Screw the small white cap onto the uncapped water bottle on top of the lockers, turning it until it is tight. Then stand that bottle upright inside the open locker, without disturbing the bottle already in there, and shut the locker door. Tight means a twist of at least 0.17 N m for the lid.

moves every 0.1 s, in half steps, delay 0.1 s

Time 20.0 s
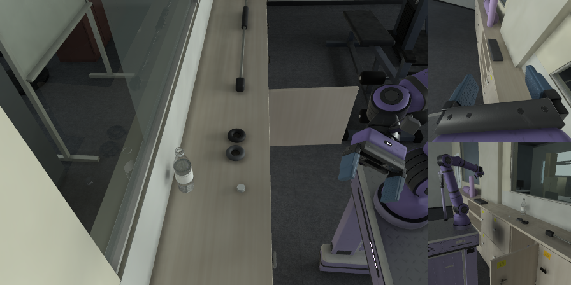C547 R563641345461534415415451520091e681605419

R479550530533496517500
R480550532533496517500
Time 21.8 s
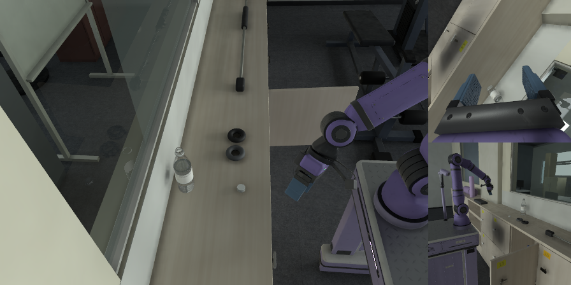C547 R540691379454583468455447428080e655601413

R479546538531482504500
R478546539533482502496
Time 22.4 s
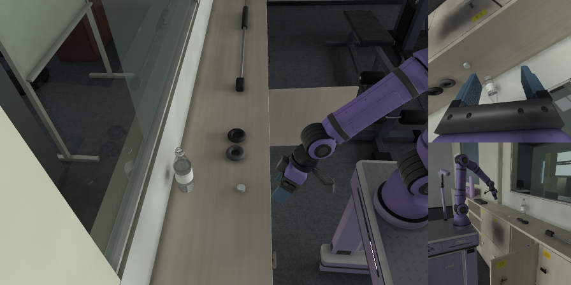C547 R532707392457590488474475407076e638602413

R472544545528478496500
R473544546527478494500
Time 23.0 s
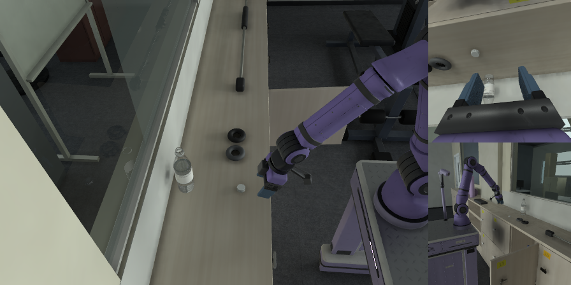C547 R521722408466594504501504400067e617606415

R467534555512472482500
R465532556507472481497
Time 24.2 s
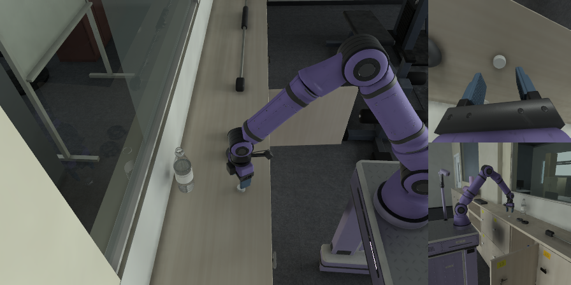C547 R507745431500600500542500409058e585624433

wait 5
R503496498
hold
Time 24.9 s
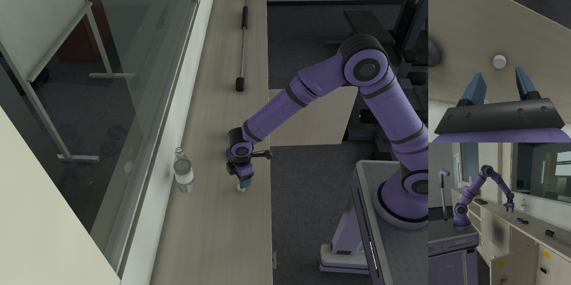C547 R507744431500600500542500409058e585624433

R503496498
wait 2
R504520499
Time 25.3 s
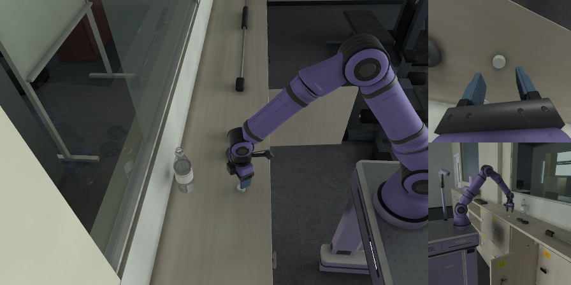C547 R508744431500600500542500409058e585624433

R504544499
R504558499
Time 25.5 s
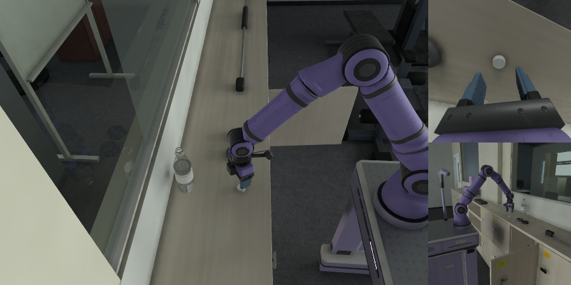C547 R508748431500600500542500409058e583626433

R504558499
R504548499
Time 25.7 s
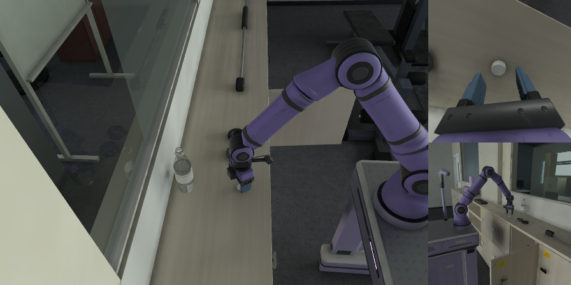C547 R508754431501600500542500409058e579629434

R502532499
R502514499
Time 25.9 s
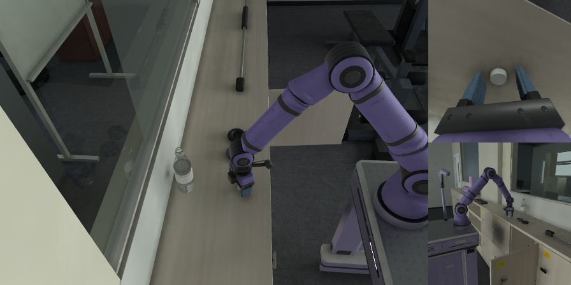C547 R508759431500600500542500409058e577630434

hold
hold
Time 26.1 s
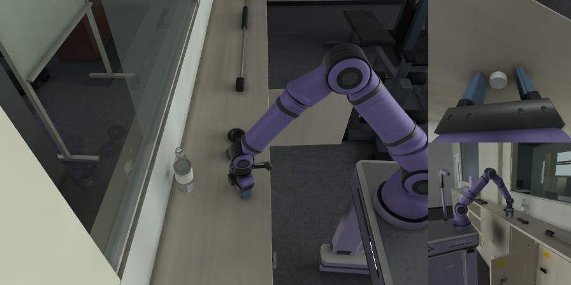C547 R508760431500600499542499409058e577631434

hold
hold
R502504499503500501460
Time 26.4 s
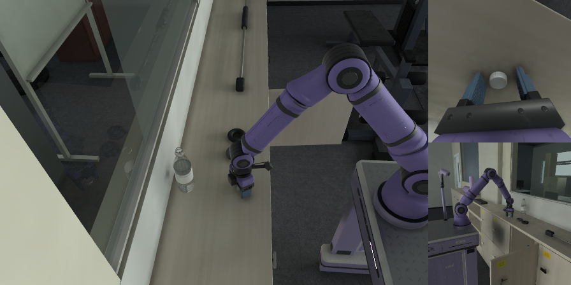C547 R508760431500600499542499409058e577631434

R502504499503500501460
R501504502501500502460
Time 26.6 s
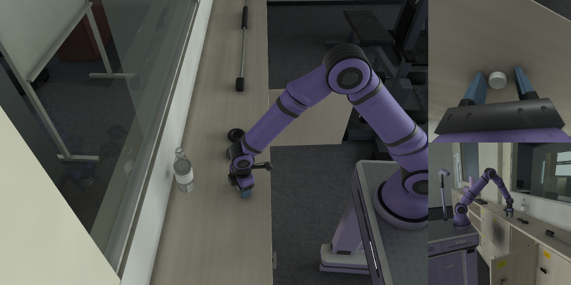C547 R508760430500600499542499409032e577631434

R502504506501500502468
R502504503
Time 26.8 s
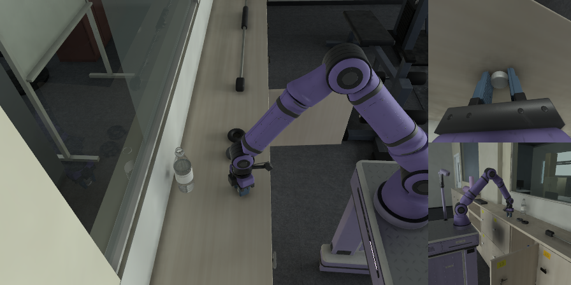C547 R508760430500600499542499409031e577630434

hold
R502490503
R502468503
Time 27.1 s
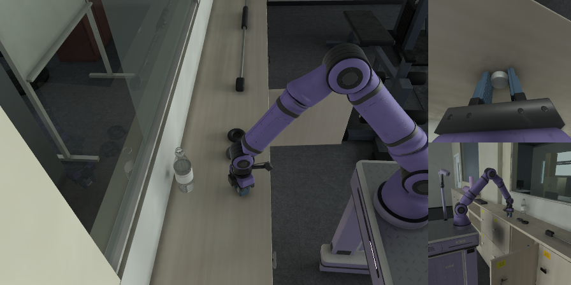C547 R508760430500600499542499409031e577630434

R496440501503492501500
R486418500506480501500
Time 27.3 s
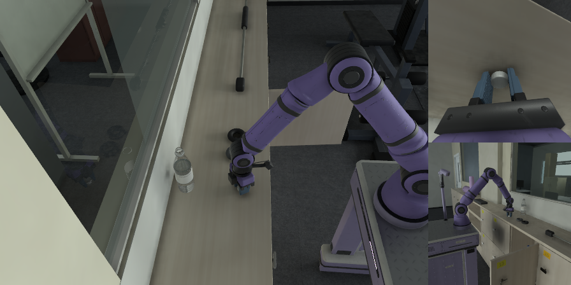C547 R508756431500600500543500410031e581627434

R479418502506472501500
R478432503506468501500
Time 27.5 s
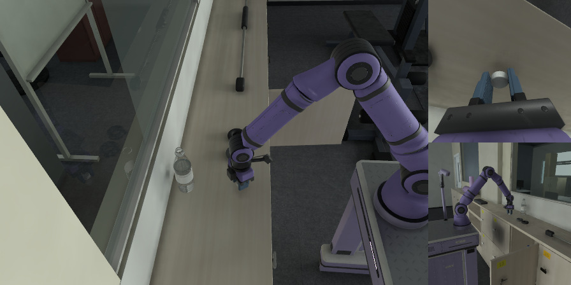C547 R506746431499600502551502414031e584624433

R475444502506466501500
R475450502507464503500
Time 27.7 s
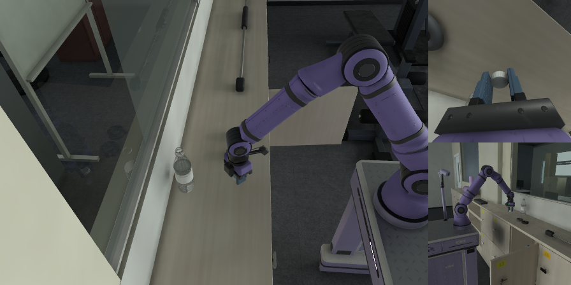C547 R503740431498600504562504421031e586623434

R475452502507464503500
R475452502507466500500
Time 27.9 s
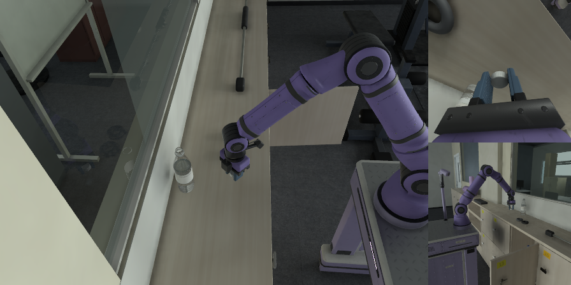C547 R501736431497600505569506428031e587623434

R475454502507466500500
R475452502507464500500
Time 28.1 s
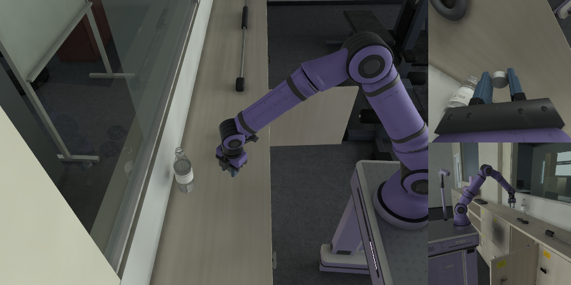C547 R497730432496600508580508441031e588622434

R475452502509466499500
R474454500510466501500
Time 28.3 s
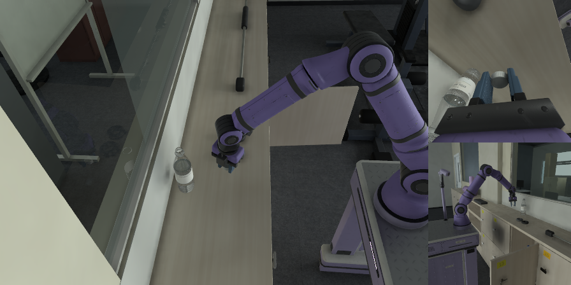C547 R494724432494599510588510453031e588622434

R471456500510466501500
R468458499510466501500
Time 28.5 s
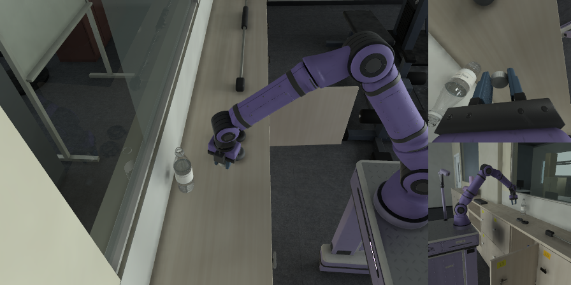C547 R491720432493599513593511465031e588622434

R465460497512466500500
R465462497512466500500
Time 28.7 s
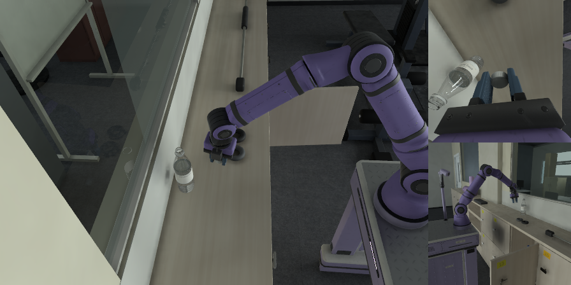C547 R488716432491599515596512475031e587623434

R461464495513466498500
R457468492514468500500
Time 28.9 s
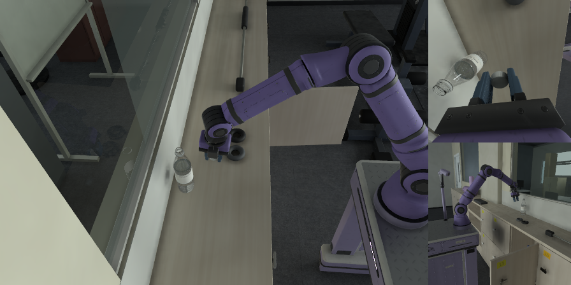C547 R484712432490598518598513488031e586624434

R453470490516468499500
R450472490518468498500
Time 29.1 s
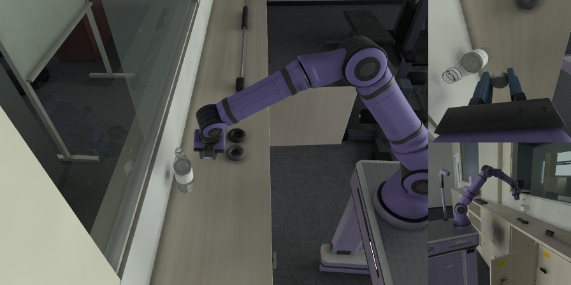C547 R478708431487596523599512505031e582626433

R446476487519470500500
R444480487519472500500
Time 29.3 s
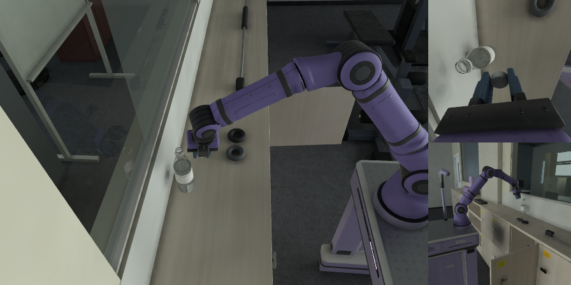C547 R472706430485595528598511517031e578629431

R441482483519472500500
R441484483521472498500
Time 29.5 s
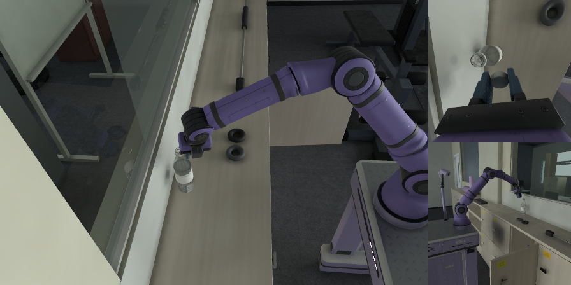C547 R467704429483593531596509526031e576631430

R451486484519478500500
R465492487514484500500
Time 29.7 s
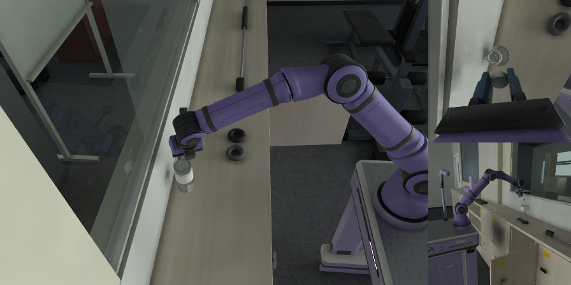C547 R458702427479590537592505539031e569636426

R480492494507490500500
R493494497503496501500
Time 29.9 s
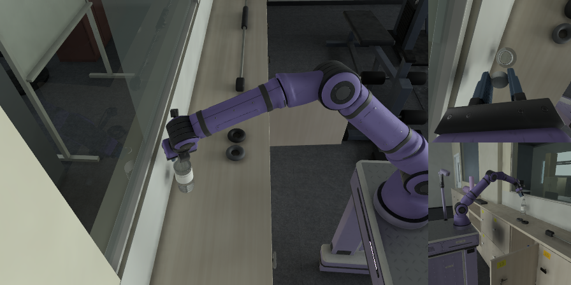C547 R455702426477589540590503544031e568638425

hold
hold
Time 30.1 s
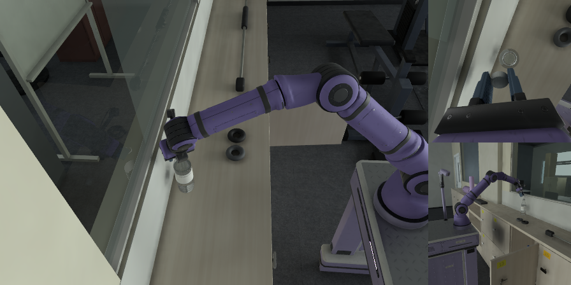C547 R454701426477588541589503545031e568638425

hold
hold
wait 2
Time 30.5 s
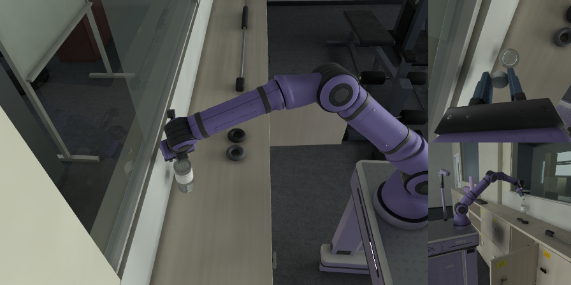C547 R454701426477588541589503545031e568638425

R501498502
hold
R503498501
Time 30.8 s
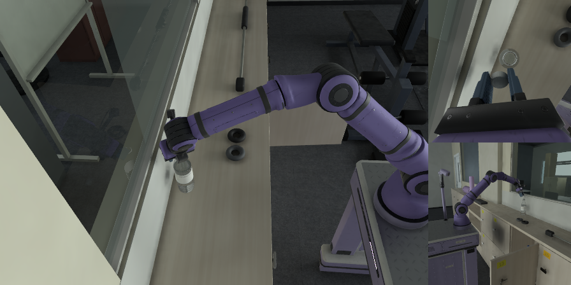C547 R454701426477588541590503544031e567638425

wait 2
R513510523496500498500e504498524
R521520543492500496500
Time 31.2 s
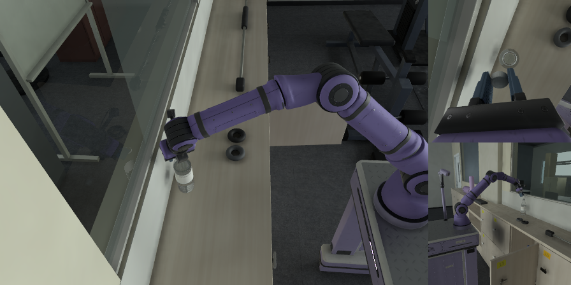C547 R455702426477589540589503545031e568638427

R515520545489500495500
R503514529487500492500
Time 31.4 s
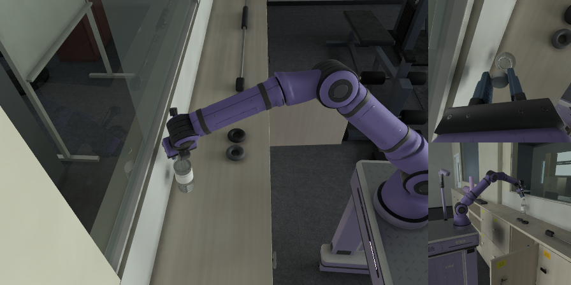C547 R457705432479590537590503544031e569638431

R497510521481500489500
R495506515475500488500
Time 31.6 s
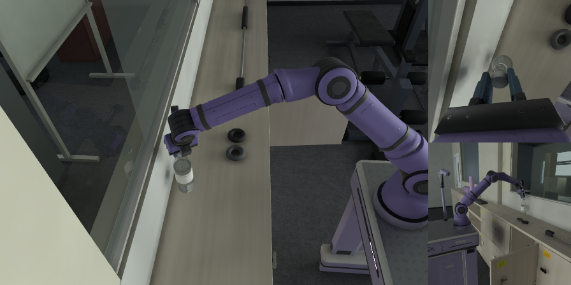C547 R456706435482593532590502544031e567640434

R498502508473500484500
R501502502472500483500
